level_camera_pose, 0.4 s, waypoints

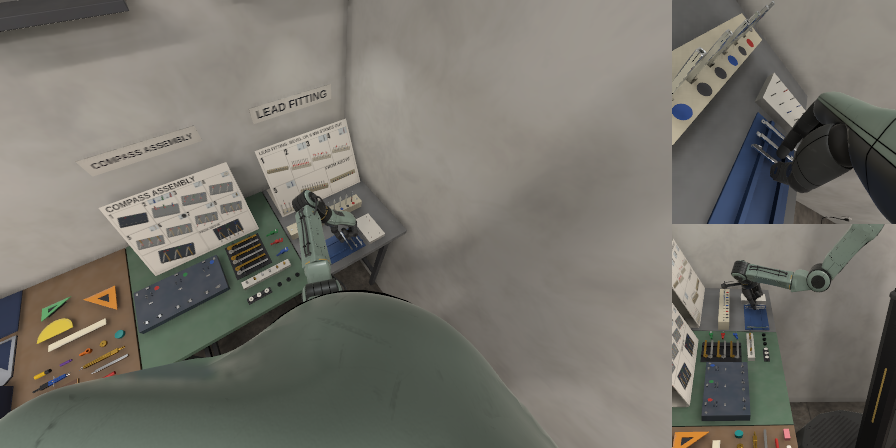R 38 853 505, 15 94 -30, 92 -2 39, 1, tips 19 42 149, 21 71 150, 8 53 89, -13 49 79. Base. Head 14 56. Camera 1689, 0 83 56, 100 0 0
R510713376515594470592498539001t500500500i500500500m500500500r500500500 B500500500 E500500

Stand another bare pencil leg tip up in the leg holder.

R510714376515595471592498539000
